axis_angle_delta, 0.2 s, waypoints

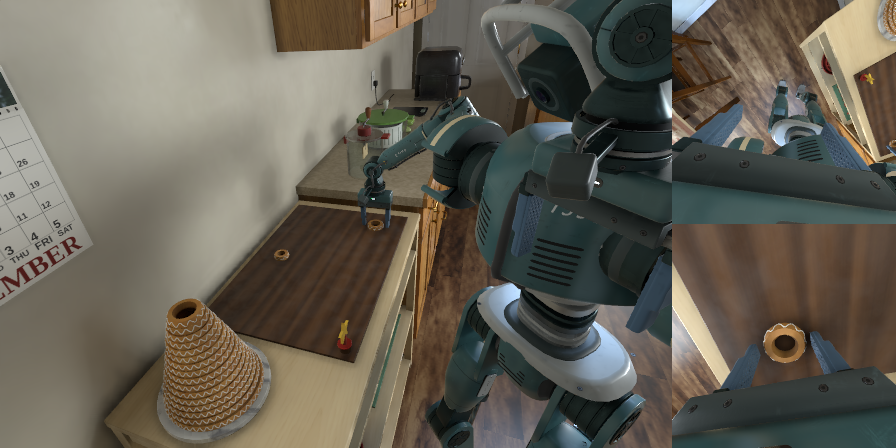R -1 -647 26, -1 0 -100, 72 -69 0, 71. L 245 154 470, 0 0 -100, 0 -100 0, 110. Base. Camera 552 310 715, -33 -78 -53, -90 43 -7

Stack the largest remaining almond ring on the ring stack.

right position: 0.0 0.0 -0.2
left position: 0.0 0.0 0.0
